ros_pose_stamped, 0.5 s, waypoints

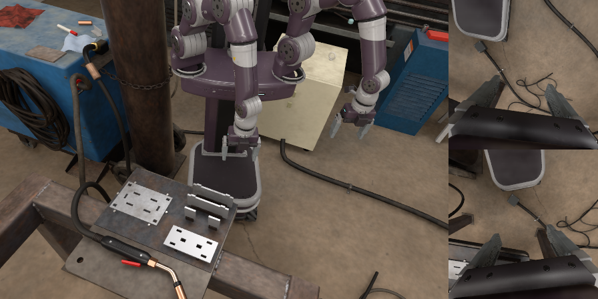R 352 3 761, 0 0 -100, -1 100 0, 94. L 281 386 823, 0 0 -100, 0 100 0, 94. Base. Camera 1018 -122 1528, -67 7 -74, 2 100 8
right_pose: {position: {x: 0.3522, y: 0.0027, z: 0.7615}, orientation: {x: 0.007, y: -1.000, z: 0.002, w: 0.001}}
right_gripper: {position: 0.0940}
left_pose: {position: {x: 0.2811, y: 0.3863, z: 0.8226}, orientation: {x: 0.000, y: -1.000, z: 0.001, w: 0.001}}
left_gripper: {position: 0.0940}
base: {forward: 0.0000, left: 0.0000, turn_left: 0.000}

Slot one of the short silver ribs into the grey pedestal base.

right_pose: {position: {x: 0.4029, y: -0.0378, z: 0.7833}, orientation: {x: 0.163, y: -0.987, z: -0.009, w: -0.016}}
right_gripper: {position: 0.0338}
left_pose: {position: {x: 0.2811, y: 0.3860, z: 0.8226}, orientation: {x: 0.000, y: -1.000, z: 0.001, w: 0.001}}
base: {forward: 0.0001, left: 0.0000, turn_left: 0.001}
